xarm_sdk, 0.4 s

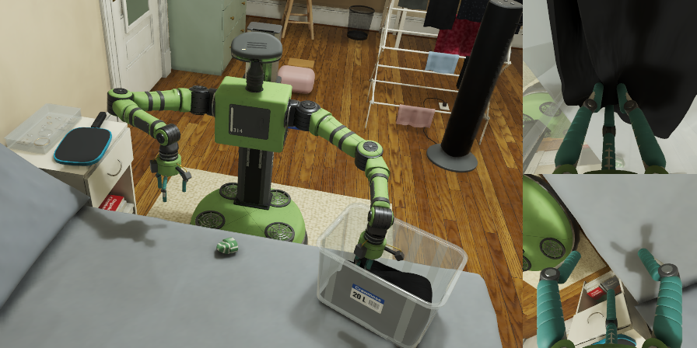R 422 -219 154, 9 0 -100, 100 2 9, 90. L 539 481 57, 3 -6 -100, 95 31 1, 25. Camera 1692 281 1222, -80 -11 -58, -18 98 6
right.set_servo_cartesian([421.6, -219.3, 153.7, 175.0, 0.1, 90.9])
right.set_gripper_position(750)
left.set_servo_cartesian([539.4, 480.9, 56.7, 179.3, 3.9, 108.2])
left.set_gripper_position(205)

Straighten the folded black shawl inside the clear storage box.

right.set_servo_cartesian([421.5, -219.5, 153.7, 175.0, 0.0, 90.9])
left.set_servo_cartesian([552.2, 471.3, 96.1, 179.8, 0.1, 108.3])
left.set_gripper_position(134)
